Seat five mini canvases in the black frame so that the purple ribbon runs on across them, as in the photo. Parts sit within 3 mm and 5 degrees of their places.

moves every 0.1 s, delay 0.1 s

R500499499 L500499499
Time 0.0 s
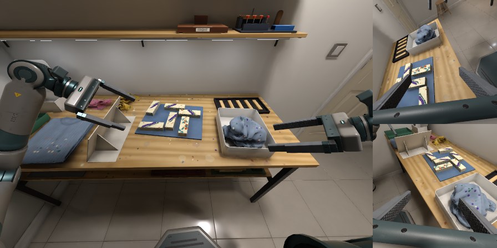C543 R575584320433562540559512580128e650609249 L443577345577562514493530405128e357592283

R500497499 L500497499
R500491499e500491501 L500491499e501492501
R500483499e500483500 L500483499e501484500
R499474499e500475500 L499474498e500476500
R499468498e502469502 L499468498e501471502
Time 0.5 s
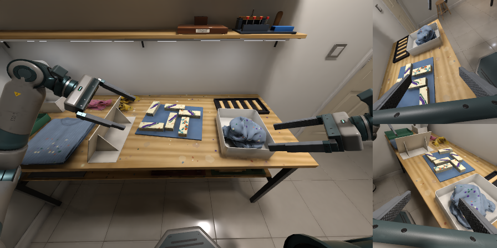C543 R575584320433562540559513580128e650608249 L443577345577562514493530405128e357592283

R499466498e503467503 L499466498e501470503
R500469499e502469502 L500469499e501471502
R500471499e501472501 L500472499e501473501
R500472499e500473500 L500473499e500473501
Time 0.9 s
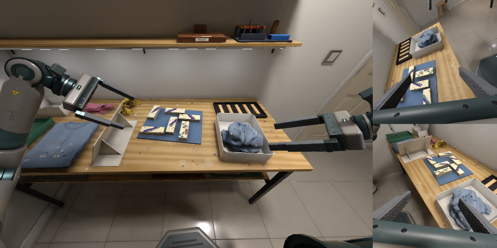C543 R575583320433562540559512580128e651607250 L443576345577562514493530405128e357592284

R500472499e500473500 L500472499e500473501
R500473499e500473500 L500472499e500474500
R499475499e499476499 L500475499e501475500
R499481499e497481498 L499481499e500480498
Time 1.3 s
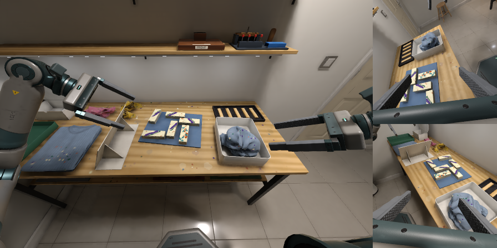C543 R575583320433562540559512580128e651607250 L443576345577562514493530405128e357591284

hold
hold
hold
R500498499 L500498499
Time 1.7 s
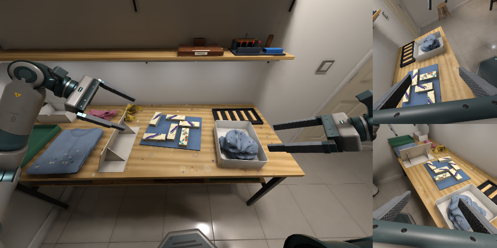C543 R575585321433562540559512580128e650609249 L443577345577562514493530405128e357593283

hold
hold
hold
B501498497
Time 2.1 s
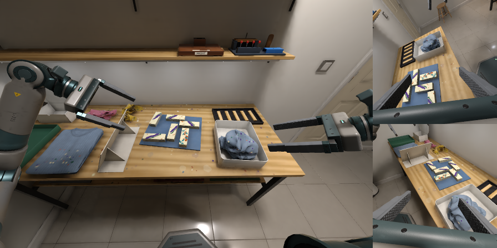C543 R575584320433562540559513580128e650608249 L443577345577562514493530405128e357592283

B503494489
B506487477
B510480464
B513474453
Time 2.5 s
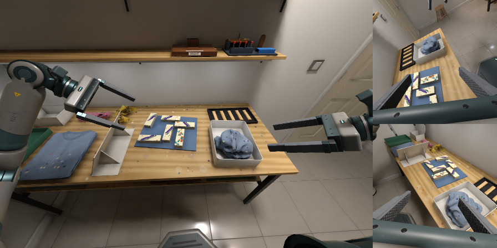C543 R575584321433562541559512580128e650608251 L443577345577562514493530405128e356592281

B515469443
B516464435
B518461429
B519458425
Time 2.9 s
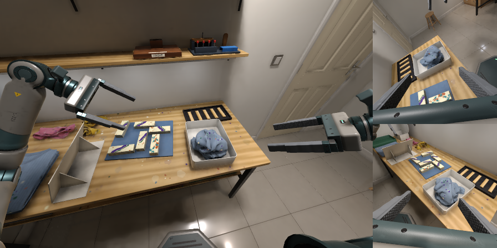C543 R575584320433562540559512580128e650608249 L443577345577562514493530405128e357592283

B519457423
B518457423
B518459425
B517461430
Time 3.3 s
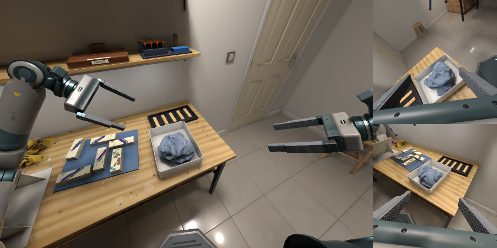C543 R575584320433562540559513580128e650608249 L443577345577562513493529405128e357592283

B516465437
B514470445
B512476455
B509482466
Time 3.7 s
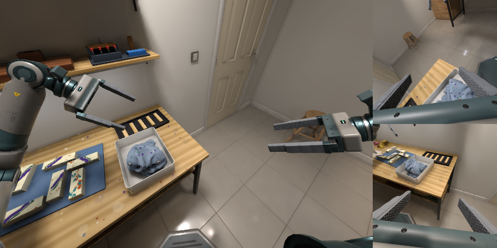C543 R574584320432562540559513580128e649608249 L443577345577562513493529405128e356592283

B506489478
hold
hold
hold
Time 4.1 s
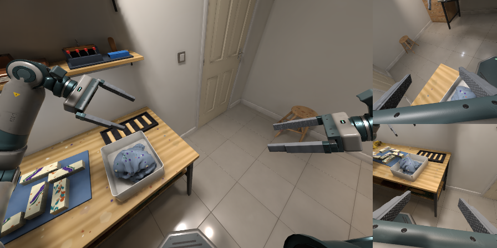C543 R574584320433562540559513580128e649608249 L443577345577562514493530405128e356592283

hold
hold
hold
hold
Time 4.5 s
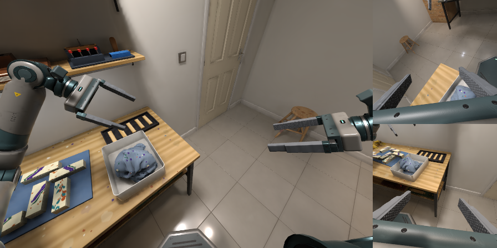C543 R575584320433562540559513580128e650608249 L443577345577562514493530405128e357592283

hold
hold
L499500499
L498502500499500500500
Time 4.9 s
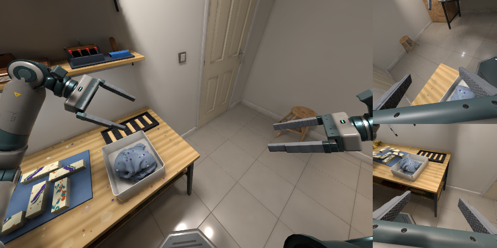C543 R575584320433562540559512580128e650608249 L443577345577562514493530405128e357592283

L494507502498500501500e496497496
L489514505496499501500e491493492
L483521507495498501500e487490487
L476529509493497501500e483487482
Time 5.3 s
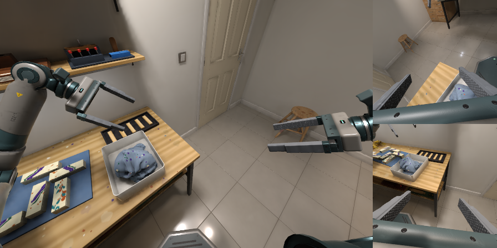C543 R575584320433562540559513580128e650608249 L440581347576563512494526404128e354590281

L468536511492496502500e480484478
L458544512491494502500e478481474
L448550511490491502500e477479470
L437556509490489502500e476477465
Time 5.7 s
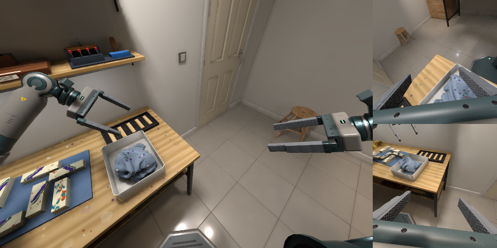C543 R575584320433562540559513580128e650608249 L430593350575566509498517401128e349586275

L426560505491486503500e476476462
L415563499491484504500e477475459
L406564492492482506500e479476458
L399563483492481507500e481475456
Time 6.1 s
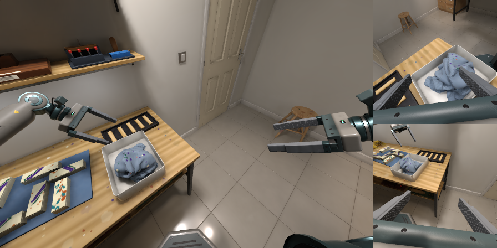C543 R575584320433562540559513580128e650609249 L405614352571569513513505401128e341579262

L394561475493481508500e484476457
L393555467494481508500e486475459
L396549460495481509500e489478459
L404542456496482509500e491482462
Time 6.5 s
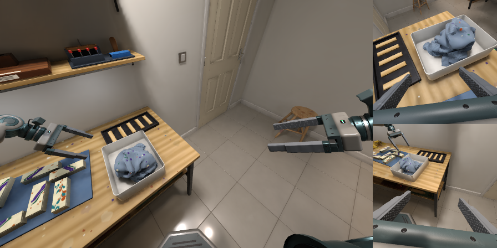C543 R575584321433562540559512580128e650608249 L369635344562576522535499406128e335570248

L414535455496485509500e494483467
L428528457496487509500
L443520464497490507500
L461513473498493506500
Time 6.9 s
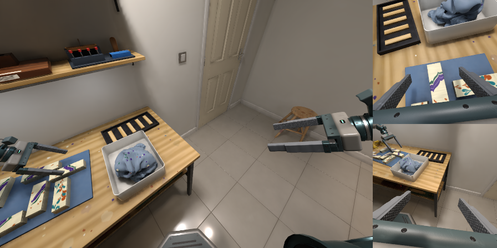C543 R575584321433562540559512580128e650608250 L340647330549582529551499414128e333564236

L478506484
L490502492
hold
hold
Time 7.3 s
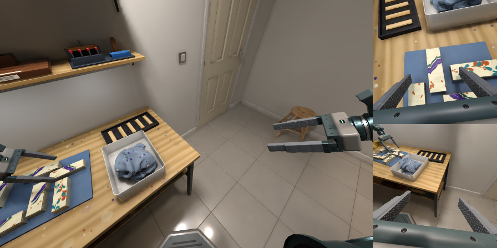C543 R575584321433562540559512580128e650608250 L332650324545584530555500416128e332562231

hold
hold
hold
L502497499
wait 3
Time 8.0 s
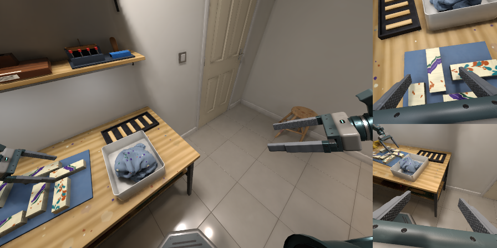C543 R575584321433562540559512580128e650608250 L332649324545584529555500416128e332562231

L501498499500500500460
L501499499500500500460
L501499499500500500460
L501499499500500500478
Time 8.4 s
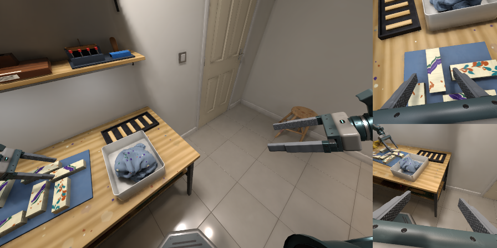C543 R575584321433562540559512580128e650608250 L332649324545584529555500416088e332562231

hold
hold
hold
L503504501
L506509503
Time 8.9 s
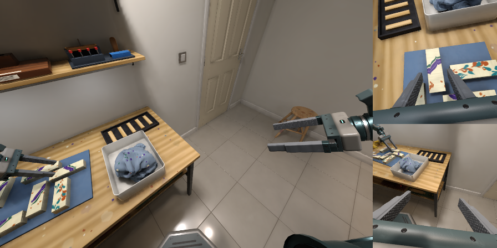C543 R575584321433562540559512580128e650608250 L332649324545584529555500416066e332562231

L510517506
L513522508
L514525508
L514525507
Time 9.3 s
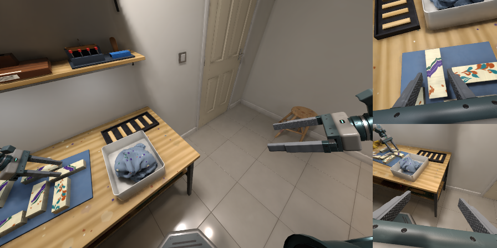C543 R575584321433562540559512580128e650608250 L336656327545584529555500416066e333564233

L512520506
L509515505
L506508503
L503504501
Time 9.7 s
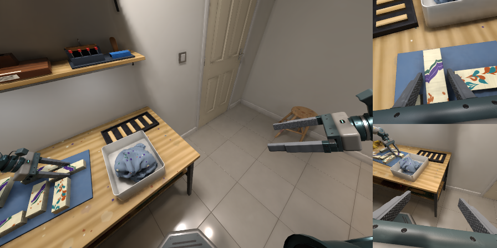C543 R575584321433562540559512580128e650608250 L339663329545584529555500416066e333568236

hold
hold
hold
L501498499500499500471
hold
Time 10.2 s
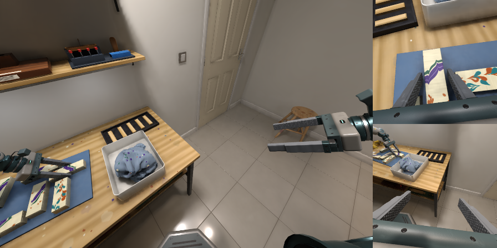C543 R575584321433562540559512580128e650608250 L340664329545584529555500416066e333568237

L501499499500500500500
hold
L500498500
L500494500
L500488499
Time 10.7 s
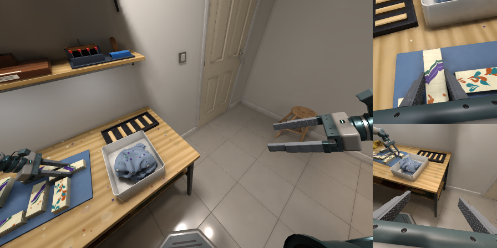C543 R575584321433562540559512580128e650608250 L340663329545584529555500417049e333568237

L500478499
L501471501
L506466515500496500500
L511467532500492500500
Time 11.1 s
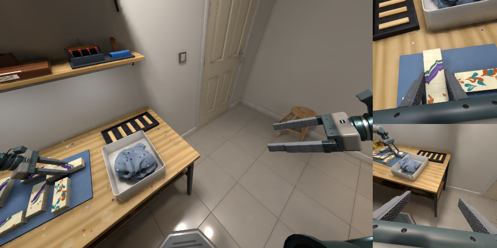C543 R575584321433562540559512580128e650608250 L340658329545584530555500417049e333566235

L516472552500482500500
L520479563500473500500e503501524
L522485566500467500500e504501526
L524488564501466500500
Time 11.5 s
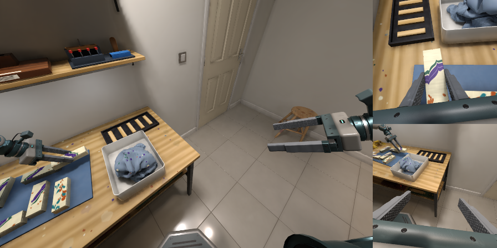C543 R575584321433562540559512580128e650608250 L344649344539585536569499428049e333566240

L525491560501466500500
L527493557501467500500
L528495555501467500500
L529496552501468501500
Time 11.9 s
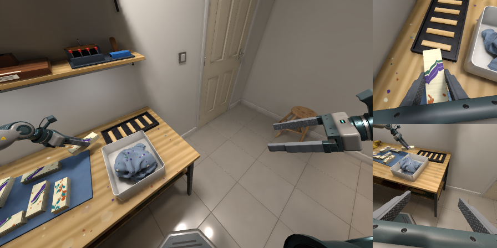C543 R575584321433562540559512580128e650608250 L352646365522585548592499460049e335566250

L531498550501467501500e519515549
L534498550501466501500
L538500551501464500500
L541501550501462500500
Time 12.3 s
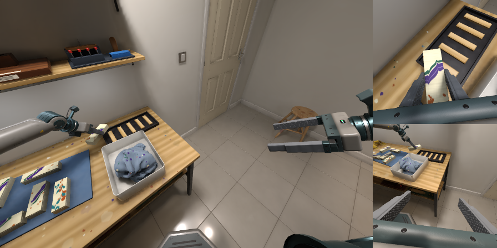C543 R575584321433562540559512580128e650608249 L362645383502585553600500498049e341570266

L544502549501462501500
L548505546501462501500e560513577
L550508543501464501500e569511577
L549511538500471501500
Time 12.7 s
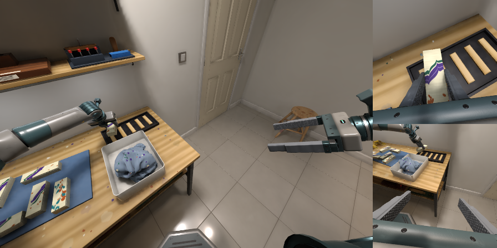C543 R575584320433562540559512580128e650608249 L377646400479585549591499540049e357576290

L545514531500480501500
L534516521500489501500
L522516512
L510511505
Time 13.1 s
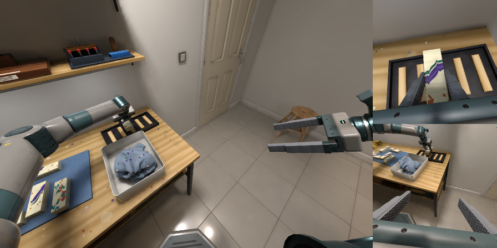C543 R575584320433562540559513580128e650608249 L392651412466585541577500564049e377580309

hold
hold
hold
hold
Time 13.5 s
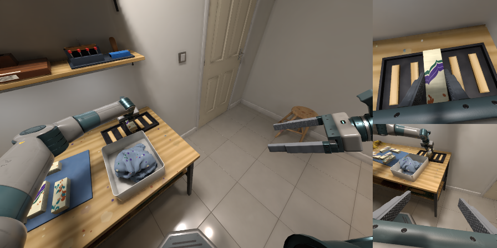C543 R575584320433562540559512580128e650609249 L395654414465584541576500565049e381582311

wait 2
L498500498
hold
L498500498
hold
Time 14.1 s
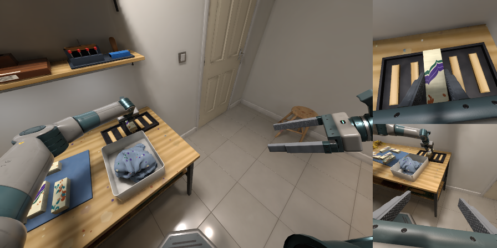C543 R575584320433562540559513580128e650609249 L395654414465584541576500565049e381582311

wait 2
L498503501500499500500
L496507503
L496512503
L497514501
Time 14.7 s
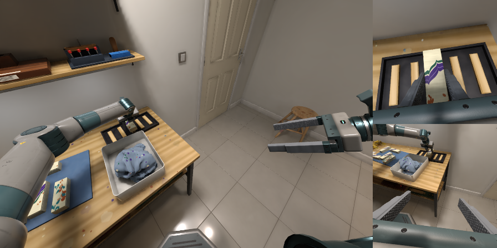C543 R575584320433562540559512580128e650609249 L394655414465584540576500565049e382582311

L499514499
L500513499501500500500
L500511499
L500510499
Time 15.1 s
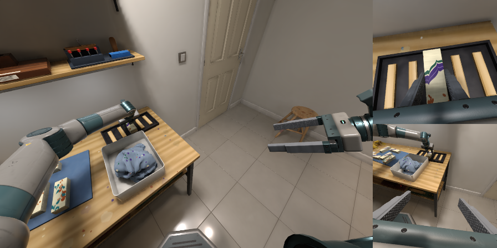C543 R575584320433562540559513580128e650609249 L394661415465584540575500566049e383585311

L500508499
L499506499
L499503499
hold
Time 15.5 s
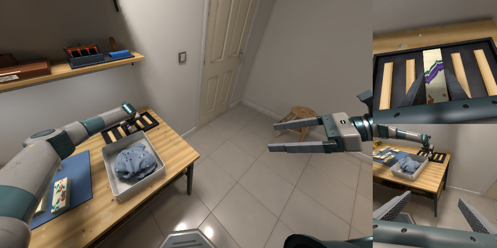C543 R575584320433562540559513580128e650609249 L394664415465584541575500566050e384587311

hold
L499499499
hold
hold
hold
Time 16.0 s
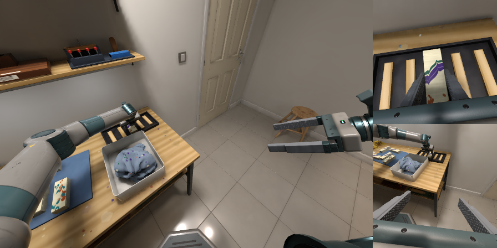C543 R575584320433562540559513580128e650609249 L394664415465584541575500566049e384587311

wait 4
L500499499500500500510
L500499499500500500507
hold
hold
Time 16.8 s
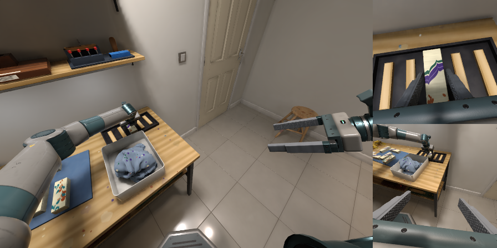C543 R575584320433562540559513580128e650609249 L394664415465584541575500566056e384587311

hold
L499497499
L499493499
L499486499
L499477499
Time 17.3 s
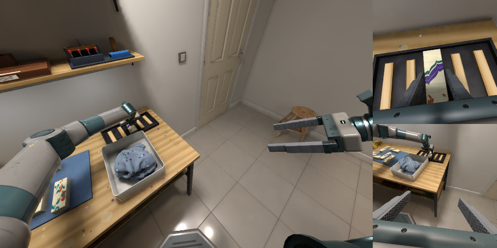C543 R575584320433562540559513580128e650609249 L394663415465584541575500566056e384586311

L492472491
L481471479
L466475465
L455480453500501499510
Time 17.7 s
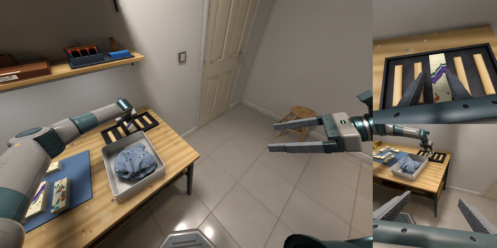C543 R575584320433562540559513580128e649609249 L389653409464584541576500566056e374581307

L448485446500502499500
L446489443500503500500
L446492443500504500500
L446494442499504500500e453486439
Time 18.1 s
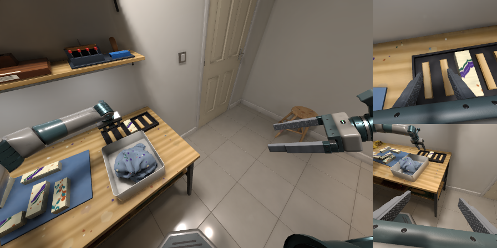C543 R575584320433562540559513580128e650609249 L371648392466584543578499563066e355578288

L445495442499504500500e457483437
L446495442499503500500e462483436
L446496442500503500500e467482436
L446497442500503500500
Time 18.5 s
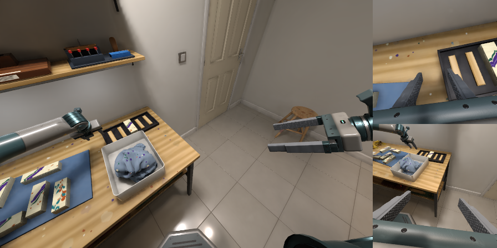C543 R575584320433562540559513580128e650609249 L355647375467584544580500560066e344573272

L446497442500503500500
L446498443500504500500
L447498443500504500500
L446499443500504500500
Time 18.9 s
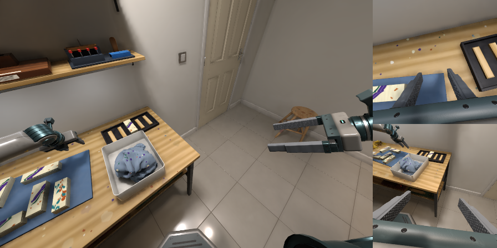C543 R575584321433562540559512580128e650608250 L336646355469584545582500557066e335567249

L447500443500503500500
L446500443500503500500
L447501442500503500500
L447501442500504500500
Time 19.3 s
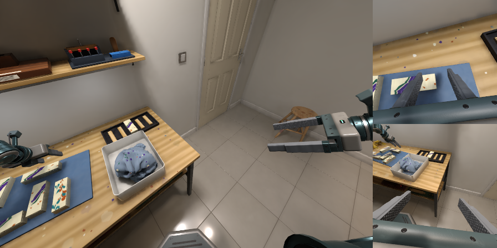C543 R575584321433562540559512580128e650608250 L316647334471584547585500553066e332558224

L447502443500504500500
L446503443
L446505443501503500500
L447507443e505486471
